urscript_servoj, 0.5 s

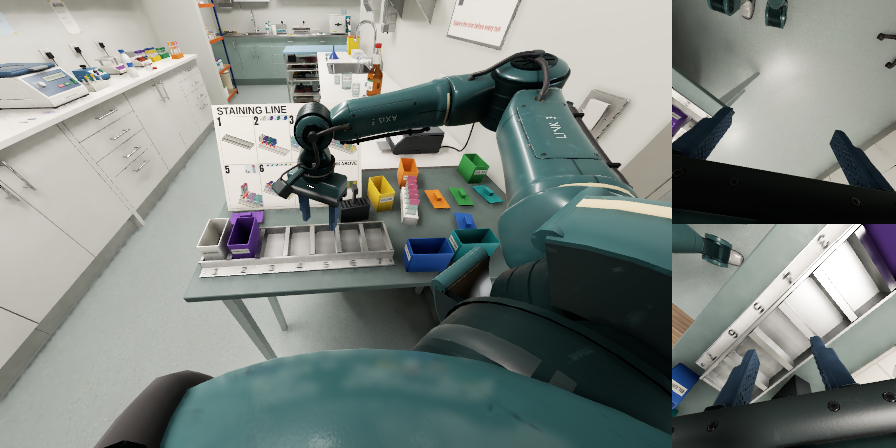R joints 110 52 -112 112 -81 79 -63, 425 -225 115, 1 1 -100, 87 49 1, 58. L joints -24 129 48 119 129 -86 52, 346 233 282, 0 0 -100, 0 100 0, 110. Torso joints 447. Base. Head -34 45. Camera 97 -46 467, 59 -40 -70, -57 -82 0
servoj([1.9156, 0.9145, -1.9586, 1.9579, -1.4203, 1.3813, -1.0957]) # right
rq_move(120) # right
servoj([-0.4215, 2.2568, 0.8340, 2.0731, 2.2494, -1.5089, 0.9043]) # left
rq_move(0) # left
set_torso([0.447])
set_base([0.000, 0.000, 0.0000])
set_head([-0.6010, 0.7781])

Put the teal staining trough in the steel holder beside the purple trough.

servoj([1.9957, 1.3833, -1.9854, 2.1873, -1.5070, 1.5299, -0.9272]) # right
